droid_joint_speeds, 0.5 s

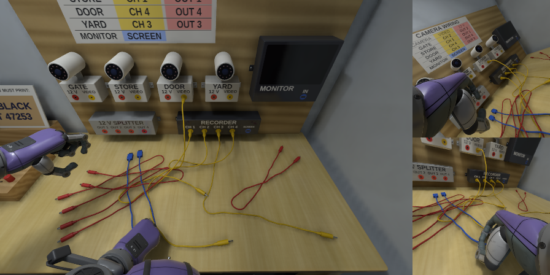R joints 50 -11 -83 97 -24 -112 121, 338 179 10, 26 31 -91, 77 -64 0, 0, tips 18 38 106, 20 51 108, 7 45 62, -10 43 56. L joints 3 61 28 125 80 -42 -14, 460 310 182, 38 -21 -90, -79 42 -44, 13, tips 17 -27 106, 17 -66 108, 6 -43 74, -10 -40 66. Torso joints 408. Base. Head 0 43. Camera 177 0 514, 74 0 -68, 0 -100 0

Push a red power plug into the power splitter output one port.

[0.28, 0.14, 0.00, 0.49, 0.28, -0.11, -0.21, 1.00, 0.000, 0.000, 0.000, 0.000, 0.000, 0.000, 0.000, 0.000, 0.000, 0.000, 0.000, 0.000, 0.00, 0.00, 0.00, 0.00, 0.00, 0.00, 0.00, 0.87, 0.000, 0.000, 0.000, 0.000, 0.000, 0.000, 0.000, 0.000, 0.000, 0.000, 0.000, 0.000, 0.000, 0.000, 0.000, 0.000, 0.00, 0.00]
